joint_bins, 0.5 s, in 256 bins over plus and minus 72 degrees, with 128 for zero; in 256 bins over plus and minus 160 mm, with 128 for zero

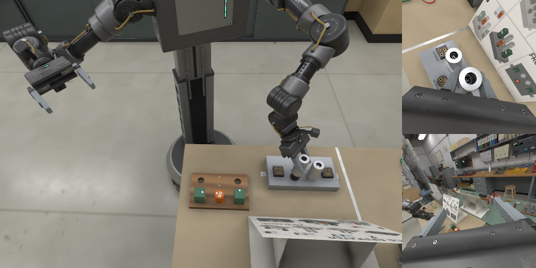R joints -10 55 61 130 -64 8 -93, 442 -468 518, 89 44 -12, 44 -90 -1, 110. L joints 88 9 -126 81 -64 -33 16, 648 198 145, 53 30 -79, 49 -87 0, 41. Torso joints 918. Camera 1013 -280 967, -60 16 -79, 30 95 -4

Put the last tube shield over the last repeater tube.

128 128 128 128 128 128 127 255 120 129 132 121 131 123 121 72 129
